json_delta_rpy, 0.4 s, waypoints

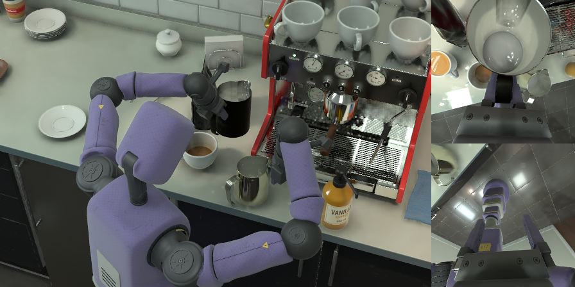R 334 -148 314, 0 0 -100, 0 -100 0, 68. L 454 223 213, 49 7 -87, 19 -98 2, 20. Camera -470 -862 1521, 45 54 -71, 76 -65 -1

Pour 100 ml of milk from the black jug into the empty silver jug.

{"right": {"position": {"x": 0.0, "y": 0.4, "z": -0.3}}, "left": {"position": {"x": 51.3, "y": 49.8, "z": -51.2}, "rotation": {"roll": 1.2, "pitch": -4.9, "yaw": -9.4}, "grip": 0.00}}
